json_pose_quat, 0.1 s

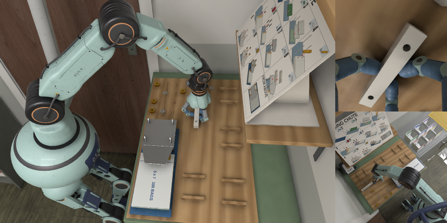R 476 182 14, 0 0 -100, 100 1 0, 23, tips 0 -23 133, 15 10 132, -15 10 132. Base. Camera 482 -574 932, -12 64 -76, 99 11 -6
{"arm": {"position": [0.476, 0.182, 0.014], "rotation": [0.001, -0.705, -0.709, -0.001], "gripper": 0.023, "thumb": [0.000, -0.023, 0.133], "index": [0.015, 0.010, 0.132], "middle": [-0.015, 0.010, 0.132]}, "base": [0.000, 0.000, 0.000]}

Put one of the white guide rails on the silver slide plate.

{"arm": {"position": [0.476, 0.182, 0.019], "gripper": 0.008, "thumb": [0.000, -0.019, 0.131], "index": [0.013, 0.008, 0.131], "middle": [-0.014, 0.008, 0.131]}}
